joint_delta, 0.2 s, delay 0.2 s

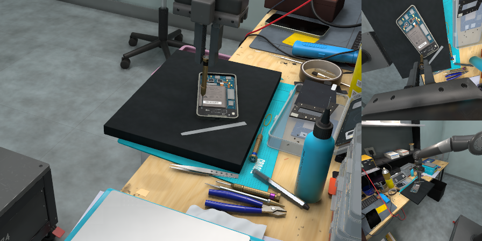R joints 3 53 12 60 -10 68 -82, 790 34 132, -1 0 -100, 100 1 -1, 13. Camera 1056 -688 532, -32 76 -57, 91 42 4

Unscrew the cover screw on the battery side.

R554510610508405506018496
